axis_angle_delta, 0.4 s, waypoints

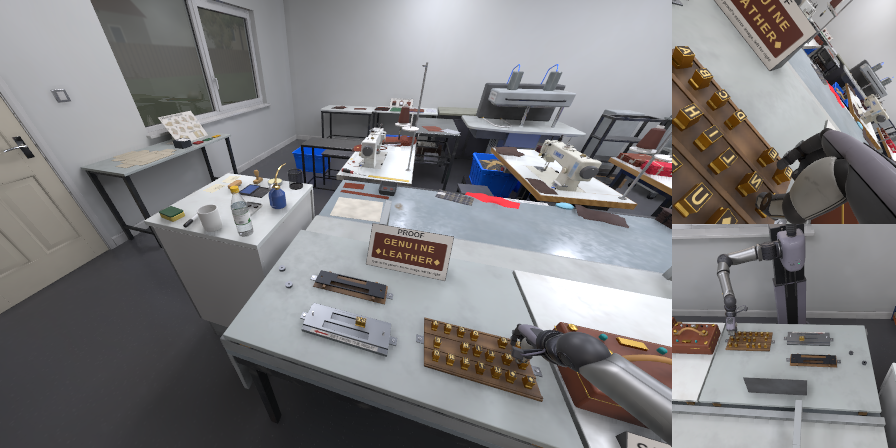R 453 -463 63, 0 0 -100, 95 -30 0, 19, tips 13 17 105, 12 62 106, 5 36 62, -9 33 55. Base. Camera 139 -3 672, 82 0 -57, 0 -100 0

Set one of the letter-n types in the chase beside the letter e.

position: 0.0 -0.1 -0.2; rotation: -1.00 0.08 0.00 0.1; gripper: 2.0; thumb: 0.0 0.0 0.0; index: 0.0 0.0 0.0; middle: 0.1 0.0 -0.1; ring: 0.0 0.0 0.0
base: 0.0 0.0 0.0
